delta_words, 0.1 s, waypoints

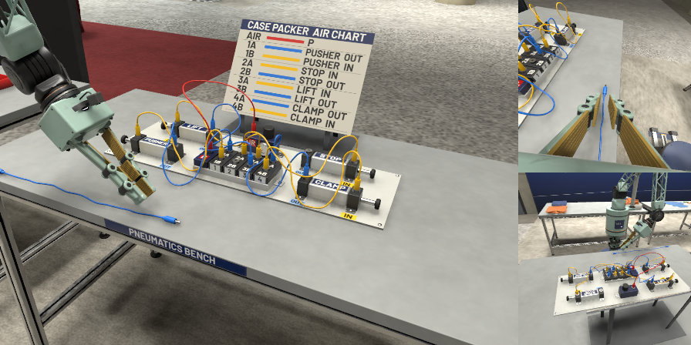R -249 500 790, 66 71 -26, -38 0 -93, 21. Camera 567, 1 49 87, 100 -3 0

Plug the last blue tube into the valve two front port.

R right 24 down 12 near 10 tipaway 0
